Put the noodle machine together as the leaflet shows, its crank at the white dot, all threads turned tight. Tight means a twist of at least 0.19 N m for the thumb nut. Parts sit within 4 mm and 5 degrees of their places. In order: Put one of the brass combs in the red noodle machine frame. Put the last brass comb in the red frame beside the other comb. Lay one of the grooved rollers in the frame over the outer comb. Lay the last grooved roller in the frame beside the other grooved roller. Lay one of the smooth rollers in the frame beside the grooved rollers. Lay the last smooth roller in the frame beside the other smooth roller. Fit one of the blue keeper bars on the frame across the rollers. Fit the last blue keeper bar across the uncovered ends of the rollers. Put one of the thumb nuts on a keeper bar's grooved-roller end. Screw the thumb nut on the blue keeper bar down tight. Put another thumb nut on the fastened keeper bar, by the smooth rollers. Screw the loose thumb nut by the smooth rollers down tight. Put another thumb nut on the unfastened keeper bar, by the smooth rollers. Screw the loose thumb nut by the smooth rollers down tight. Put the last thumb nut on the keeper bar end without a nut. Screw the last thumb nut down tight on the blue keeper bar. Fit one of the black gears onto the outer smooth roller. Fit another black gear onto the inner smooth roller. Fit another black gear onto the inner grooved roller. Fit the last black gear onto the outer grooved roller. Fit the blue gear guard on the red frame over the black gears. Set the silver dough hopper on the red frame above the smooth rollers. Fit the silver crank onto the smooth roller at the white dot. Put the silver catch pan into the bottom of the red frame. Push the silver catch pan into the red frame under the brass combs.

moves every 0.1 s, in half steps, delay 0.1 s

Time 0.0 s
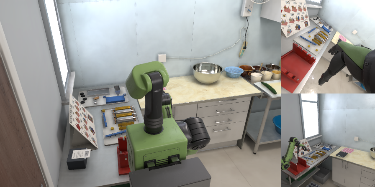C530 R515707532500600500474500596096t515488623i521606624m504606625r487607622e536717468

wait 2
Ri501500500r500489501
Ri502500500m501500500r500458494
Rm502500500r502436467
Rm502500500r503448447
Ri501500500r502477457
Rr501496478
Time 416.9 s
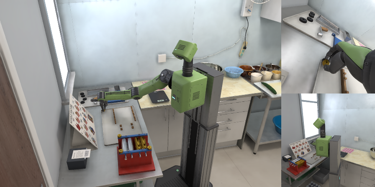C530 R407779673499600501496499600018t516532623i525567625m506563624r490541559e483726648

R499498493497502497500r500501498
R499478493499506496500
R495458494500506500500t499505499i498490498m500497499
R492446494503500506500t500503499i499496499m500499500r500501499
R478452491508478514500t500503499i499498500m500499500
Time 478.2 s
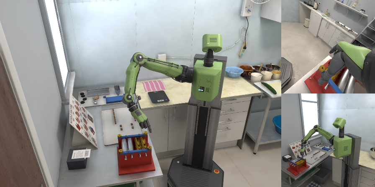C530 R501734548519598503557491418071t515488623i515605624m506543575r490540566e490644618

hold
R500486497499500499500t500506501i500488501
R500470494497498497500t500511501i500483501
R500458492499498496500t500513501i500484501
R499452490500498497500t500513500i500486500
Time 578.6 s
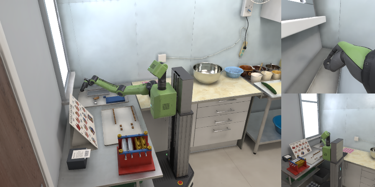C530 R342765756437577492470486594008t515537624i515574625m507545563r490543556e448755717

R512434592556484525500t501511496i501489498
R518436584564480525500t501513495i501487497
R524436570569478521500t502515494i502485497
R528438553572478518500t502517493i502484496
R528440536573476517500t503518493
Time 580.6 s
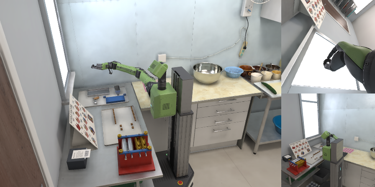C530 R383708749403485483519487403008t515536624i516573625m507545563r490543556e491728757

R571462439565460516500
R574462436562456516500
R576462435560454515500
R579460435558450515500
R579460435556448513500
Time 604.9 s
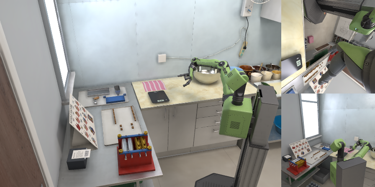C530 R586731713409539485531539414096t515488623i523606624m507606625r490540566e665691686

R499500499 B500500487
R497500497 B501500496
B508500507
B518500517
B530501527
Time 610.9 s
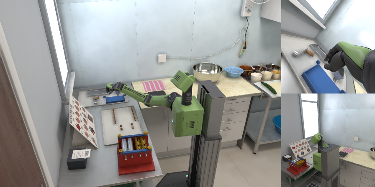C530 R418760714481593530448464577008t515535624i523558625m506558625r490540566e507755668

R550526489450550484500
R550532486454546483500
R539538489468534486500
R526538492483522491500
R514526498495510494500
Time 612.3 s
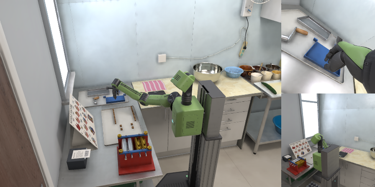C530 R430771710499600499479500598008t515535624i523558625m506558625r490540566e501751665

R501534499
R500532500501500499500
R500528500
R500524497503500500500
R500514497
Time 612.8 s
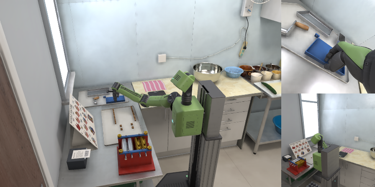C530 R430779710500600501480499598008t515535624i523558625m506558625r490540566e502755664

R500506500500500500500
hold
R499500499t500504500i500497500m500496500
Ri500496500m500495500
Rt500505500i500496500m500495500
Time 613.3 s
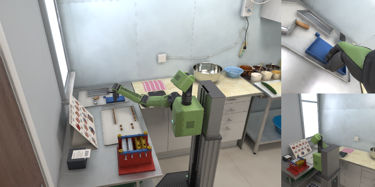C530 R430780710500600501480499598004t515537624i524556625m506555625r490540566e503755664

Rt500499500i500495500m500495500
Rt501501500i500498500m500499500
Rt502513496i499496498m499495497r500500499
Rt503525490i498492496m499491494r500500497
Rt504532485i497488494m499487492
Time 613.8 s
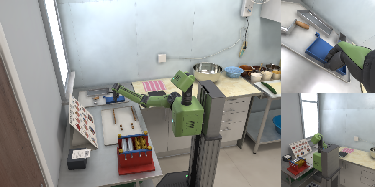C530 R430780710500600501480499598000t515539624i523552625m506552625r490540565e502756664

Rt504530485r500500497
Ri497488494m500486492r500500497
hold
Rr500500497
hold
Rt504529486r500501497
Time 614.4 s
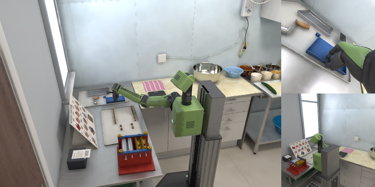C530 R430780710500600501480499598000t514540624i523552624m502552624r490540560e502756664

hold
R501490501
R501472501r500501498
R501458501499500501500
R501454499497500500500
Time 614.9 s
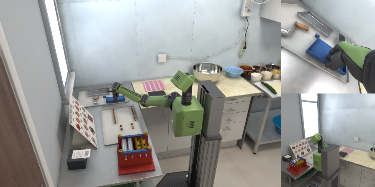C530 R430776710500600500480500598000t514540624i523552624m502552625r490542556e502753665

R501450499497500500500i497487494m503485491r500501499
R501446499499496501500
R507444496503484494500
R513444491511464482500t503527487i499484493
R516450485517448471500
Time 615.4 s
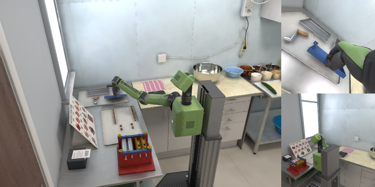C530 R431762710505600502467500594000t514542623i523555626m504553626r490543555e500748666

R516460482521440467500t502525488i497482492m501484490
R516470482524438464500
R518474481527438461500i494486493m500480488
R518474481527438461500
R516476482528440460500
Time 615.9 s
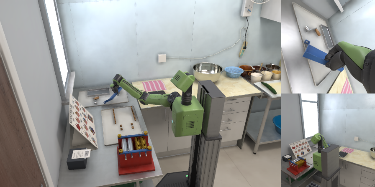C530 R436753706529590534421503561000t513541623i527550624m507556627r490543555e501750666

R516476482530442461500
R516476482531442460500t506526488i493491495
R516474485533444459500t509525488m497478486
R516474485535446459500
R516472485537448460500
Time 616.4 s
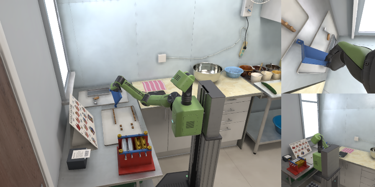C530 R441746703529561574405526516000t509543622i521550623m507557627r490543555e505754667

R518472484538448459500t512524489i499491496m497477485
R518474484540450457500
R519476482541452456500
R518482481541454453500t513525489
R519490479540458452500
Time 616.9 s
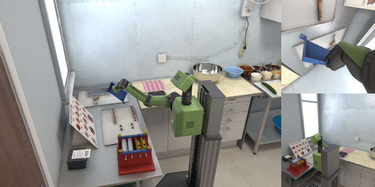C530 R444738700504521598422562490000t510542623i522550624m508556627r490543555e510758669

R518502478538460450500
R519514477537460446500
R518526475533464445500
R518534475530466444500
R515536478524470450500t511527487
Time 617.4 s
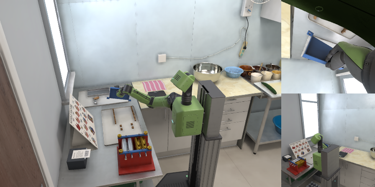C530 R447743693471495596465594495000t512541624i522551624m507555626r490543555e517764671

R512532481518478461500
R508522488509486475500
R503510494
hold
hold
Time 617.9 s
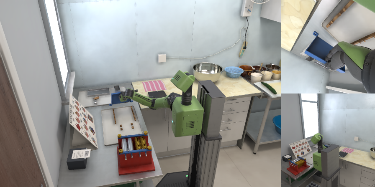C530 R448748690459494591485599500000t514541624i523552625m507553625r490543555e520766671

hold
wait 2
R501496499
hold
hold
R501498499
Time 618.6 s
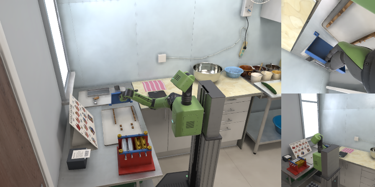C530 R448748690459494591485599500000t514541624i523552625m507553625r490543555e520766671

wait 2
R501494499
R501484499e501486501
R500474500e503474503
R500466500e504464502
R503458500e501458501
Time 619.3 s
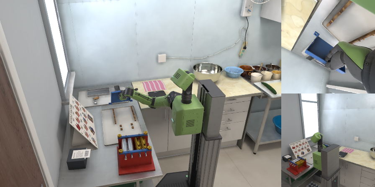C530 R448743690459494591485599500000t514541624i523552625m507553625r490543555e520761671

R501450499e499454501
R501442499e494452500
R501444499t510527487m497480487e494454500
R500452500e499458501
R500458500e501458501
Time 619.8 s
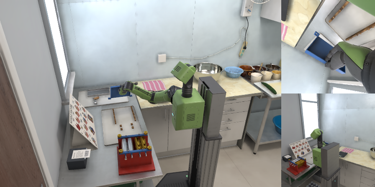C530 R449729690459494591485599500000t515541624i523553625m507553625r490543555e519749671

R501456499e501456501
R501456499e501456501
R501454499e501456501
R500454500e501456501
R500454500t506527487e501456501
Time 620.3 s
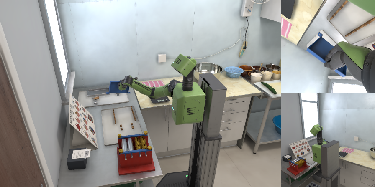C530 R448717690459494591485599500000t517540624i523553625m507551624r490543555e519737671

R501454499e501456501
R501454499e501456501
R501454499e501456501
R501456499e501456501
R501454499e501456501
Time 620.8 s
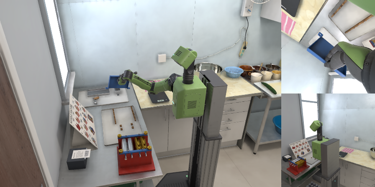C530 R449705690459494591485599500000t517540624i523553625m507551624r490543555e519725671

R500452500t505527487e500456500
R500454500e501456501
R501456499e501456501
R501456499e501456501
R501456499e501456501
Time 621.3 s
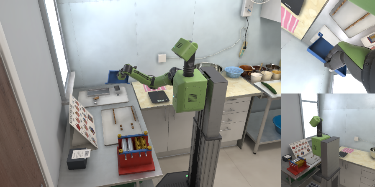C530 R449693690459494591485599500000t516540624i523553625m507551624r490543555e519713671

R501462499t504527487m498483489e504458502
R501470499e507464502
R500480500e504476502
R500488500
hold
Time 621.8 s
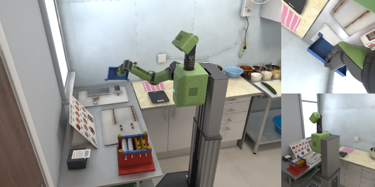C530 R449687690459494591485599500000t516540624i522553625m506552624r490543555e520705671

hold
hold
Rt503527487
hold
R501498499 B499500503
B496500508
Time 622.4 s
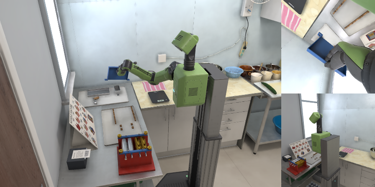C530 R448687690459494591485599500000t515540624i522553625m506552624r490543555e520706671

B492500516
B488500523
R503496497 B485500531
B482499538
B479499544
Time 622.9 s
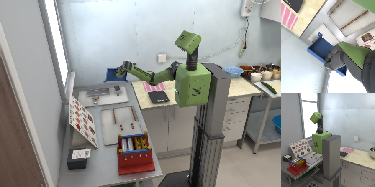C530 R445687680452494587485599498000t515540624i522553625m506552624r490543555e517706666

Rt502527487 B476499549
R501496499 B473499554
R503496497501498501500 B470498560
B467498566
B465498569
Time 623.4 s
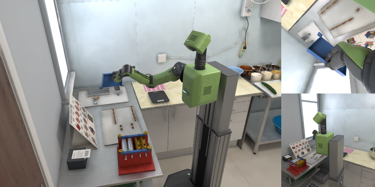C530 R439687653434494575485599496000t515540624i522553625m506552624r490543555e513706654

R501496499500500500500 B464498572
B463497577
B461497580
B459497580
B459497582
